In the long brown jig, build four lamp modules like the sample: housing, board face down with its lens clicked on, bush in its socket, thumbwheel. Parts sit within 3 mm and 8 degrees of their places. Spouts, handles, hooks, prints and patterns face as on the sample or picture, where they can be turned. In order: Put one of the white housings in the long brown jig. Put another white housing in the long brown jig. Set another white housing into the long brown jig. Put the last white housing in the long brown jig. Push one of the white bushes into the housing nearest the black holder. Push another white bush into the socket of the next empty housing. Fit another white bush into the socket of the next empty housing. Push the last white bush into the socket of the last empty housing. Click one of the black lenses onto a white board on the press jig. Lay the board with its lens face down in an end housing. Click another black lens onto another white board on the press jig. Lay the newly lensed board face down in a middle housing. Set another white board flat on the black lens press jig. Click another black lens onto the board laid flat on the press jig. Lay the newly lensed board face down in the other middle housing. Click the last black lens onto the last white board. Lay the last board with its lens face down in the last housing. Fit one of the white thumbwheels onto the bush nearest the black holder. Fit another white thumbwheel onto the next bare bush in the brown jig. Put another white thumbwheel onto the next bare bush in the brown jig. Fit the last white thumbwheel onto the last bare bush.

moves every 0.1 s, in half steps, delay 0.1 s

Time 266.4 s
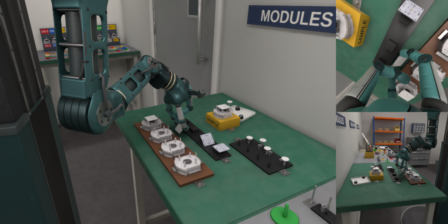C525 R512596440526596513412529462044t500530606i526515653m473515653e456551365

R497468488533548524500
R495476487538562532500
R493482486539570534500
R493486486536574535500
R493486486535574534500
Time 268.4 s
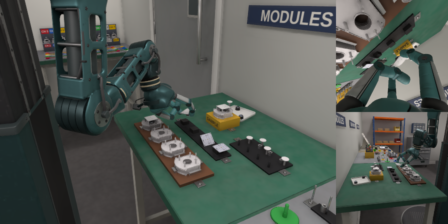C525 R508587430564571530550432554044t500530605i526515653m473515653e456550363

R483498476520570505500
R479496470519572507500
R476494466518574509500
R474494466517578510500
R475494468517582510500
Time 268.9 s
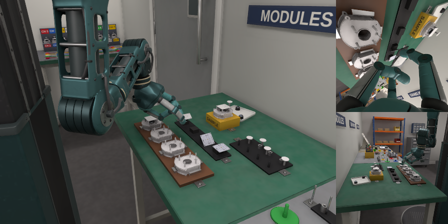C525 R504586423570572502571430507044t500530606i526515653m473515653e458550363

R482498473513586511500
R487504481510588511500
R493510486507590512500
R496516489503586512500
R497524492501570512500
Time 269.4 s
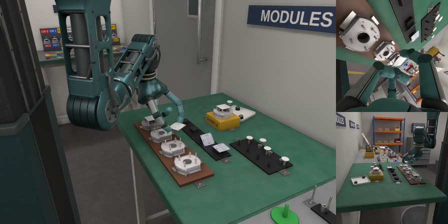C525 R498587415543580459555440441044t500530606i526515653m473515653e459551370

R497532492500552509500
R498530495500530504500
R499524497499512502500
R498514499500504500500
hold
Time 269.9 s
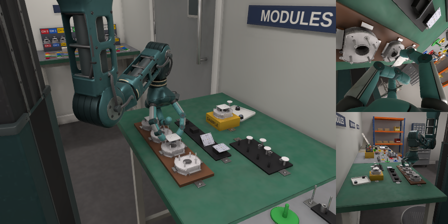C525 R497594414522582447535443426044t500530605i526515653m473515653e460552375

R500500500
hold
hold
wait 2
R502504501
R503508499
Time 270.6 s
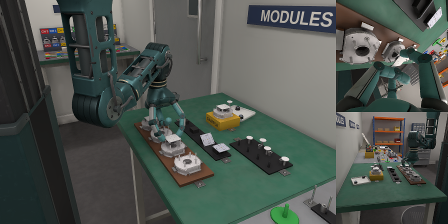C525 R497595414522582447535443426044t500530605i526515653m473515653e460552374

R503512499498500499500
R500512500
R500508500
R500506500
hold
